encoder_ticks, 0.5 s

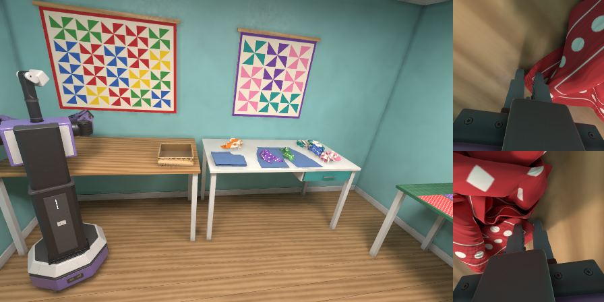R joints 94 15 57 51 -43 -81 -1, 642 -160 14, 0 0 -100, 82 -58 0, 17. L joints 99 5 55 64 93 76 -146, 577 30 14, 0 0 -100, 10 -100 0, 16. Torso joints 712. Base. Camera -1706 -70 881, 70 -60 -39, -62 -78 9
3121,2219,2698,2632,1564,1128,2034,17,3170,2107,2675,2772,3111,2913,389,16,712,0,0,2048

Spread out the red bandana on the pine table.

3124,2221,2693,2650,1560,1136,2044,7,3162,2091,2675,2752,3112,2919,387,7,711,0,0,2048
